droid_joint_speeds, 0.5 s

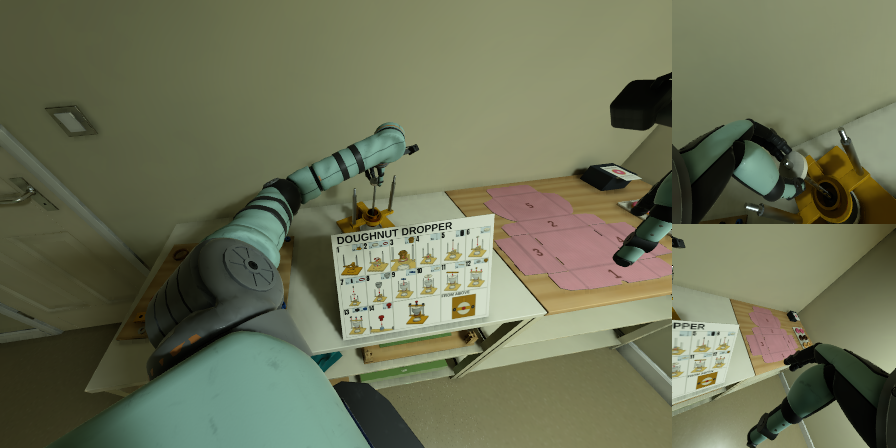R joints 137 46 -91 107 -110 92 -117, 405 11 482, 0 0 -100, 100 0 0, 81, tips 13 -10 103, 18 89 104, 3 90 105. L joints 44 61 -22 84 71 -122 134, 549 498 253, 18 -2 -98, -20 -98 -2, 32, tips 12 -15 104, 18 -59 105, 3 -60 105. Torso joints 320. Base. Head 52 41. Camera 73 68 655, 42 59 -69, 79 -61 -4

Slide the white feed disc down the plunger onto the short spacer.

[0.00, 0.00, 0.00, -0.01, 0.00, 0.00, 0.00, 0.00, 0.000, 0.000, 0.000, 0.000, 0.000, 0.000, 0.000, 0.000, 0.000, -0.38, -0.02, 0.02, 0.14, -0.51, 0.71, 0.02, 0.80, 0.002, -0.004, 0.000, 0.000, 0.000, 0.000, 0.000, 0.000, 0.000, 0.000, 0.000, 0.000, 0.000, 0.00, 0.00]
